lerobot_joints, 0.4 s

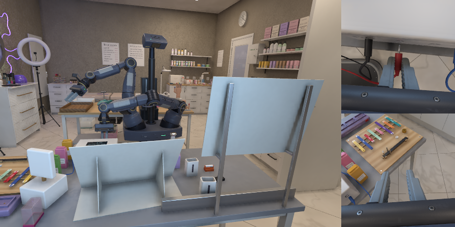R joints 48 -33 -28 120 22 28 125, 149 -582 306, 53 -58 -61, -74 -67 0, 27. L joints -54 89 46 52 103 -78 95, 312 -362 55, 34 -3 -94, -8 -100 0, 11. Torso joints 481. Base. Camera 1492 -287 545, -93 28 -25, 28 96 4
{"right_j1.pos": 48.4, "right_j2.pos": -33.1, "right_j3.pos": -28.4, "right_j4.pos": 119.6, "right_j5.pos": 21.8, "right_j6.pos": 28.2, "right_j7.pos": 125.4, "right_grip.pos": 24, "left_j1.pos": -53.5, "left_j2.pos": 88.6, "left_j3.pos": 45.8, "left_j4.pos": 52.1, "left_j5.pos": 103.5, "left_j6.pos": -78.4, "left_j7.pos": 94.5, "left_grip.pos": 10, "t1.pos": 480.6, "forward.pos": 0.0, "left.pos": 0.0, "turn_left.pos": 0.0}

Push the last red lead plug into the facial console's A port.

{"right_j1.pos": 48.4, "right_j2.pos": -33.1, "right_j3.pos": -28.4, "right_j4.pos": 119.6, "right_j5.pos": 21.8, "right_j6.pos": 28.2, "right_j7.pos": 125.4, "right_grip.pos": 24, "left_j1.pos": -53.3, "left_j2.pos": 88.9, "left_j3.pos": 45.6, "left_j4.pos": 50.9, "left_j5.pos": 103.4, "left_j6.pos": -78.5, "left_j7.pos": 93.1, "left_grip.pos": 0, "t1.pos": 480.6, "forward.pos": 0.0, "left.pos": 0.0, "turn_left.pos": 0.0}
